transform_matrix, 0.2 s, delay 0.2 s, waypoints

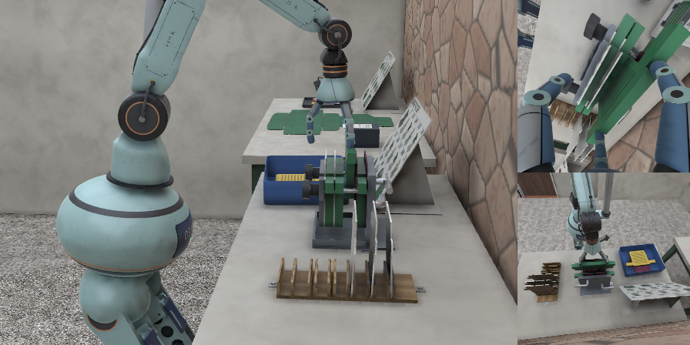R 438 77 1058, 3 1 -100, 100 0 3, 135, tips 0 -61 150, 75 34 146, -76 34 145. Base. Camera 455 -1629 1429, -12 96 -26, 99 12 -1
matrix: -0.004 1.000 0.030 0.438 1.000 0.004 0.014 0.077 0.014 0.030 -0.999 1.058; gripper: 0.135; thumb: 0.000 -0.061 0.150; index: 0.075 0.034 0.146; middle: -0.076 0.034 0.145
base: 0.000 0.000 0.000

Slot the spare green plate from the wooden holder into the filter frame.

matrix: 0.002 1.000 0.002 0.441 1.000 -0.002 -0.006 0.076 -0.006 0.002 -1.000 1.002; gripper: 0.120; thumb: 0.000 -0.060 0.151; index: 0.052 0.030 0.152; middle: -0.052 0.030 0.151
